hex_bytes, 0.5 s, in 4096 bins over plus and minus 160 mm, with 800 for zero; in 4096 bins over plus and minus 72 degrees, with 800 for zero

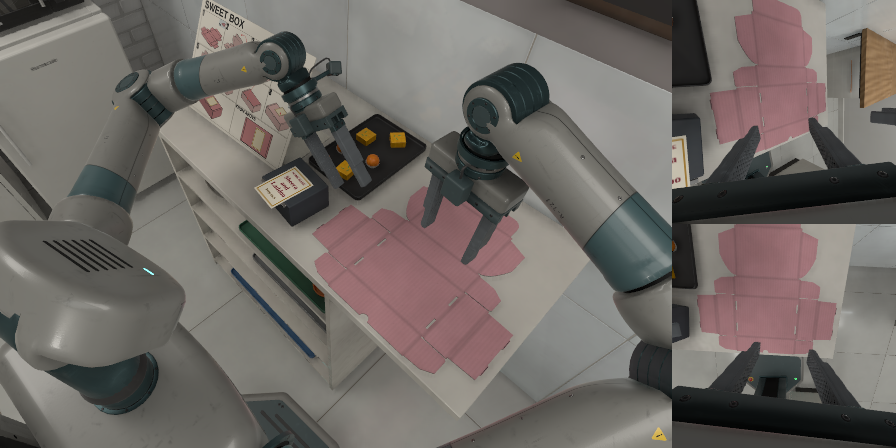R 177 562 390, -3 100 0, 62 2 -79, 77. L 25 630 573, 47 77 -43, 57 -64 -51, 80. Camera 819, 0 80 59, 100 0 0

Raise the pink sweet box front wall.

8C48B8A088597A1AC8FFF7FE6599F87F8800801FFF
